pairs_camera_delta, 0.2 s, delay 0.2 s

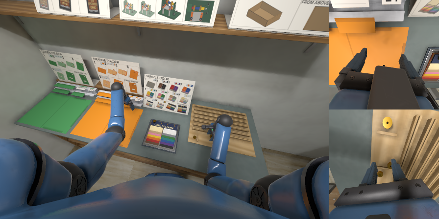R 331 194 790, -1 59 81, -10 -81 58, 41. L -305 -25 906, 1 52 85, 91 35 -23, 94. Base. Camera 833, 0 -58 -81

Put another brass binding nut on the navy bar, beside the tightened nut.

R: position x=+64 y=+30 z=+4 rotation rx=+0.1 ry=-1.0 rz=-2.2 | L: position x=+0 y=+0 z=+0 | base forward=+0 left=+0 turn_left=+0.0
